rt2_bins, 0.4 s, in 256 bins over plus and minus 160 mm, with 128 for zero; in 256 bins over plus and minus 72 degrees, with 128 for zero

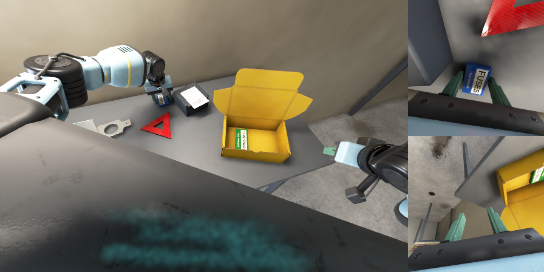R 449 -250 171, 58 1 -82, -1 100 0, 50. L 596 419 16, 11 8 -99, -61 79 0, 57. Base. Head 21 56. Camera 112 25 585, 52 20 -83, 35 -94 0

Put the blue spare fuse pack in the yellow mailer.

0 128 128 128 128 128 128 139 128 128 128 128 128 128 136 128 128 128 128 128
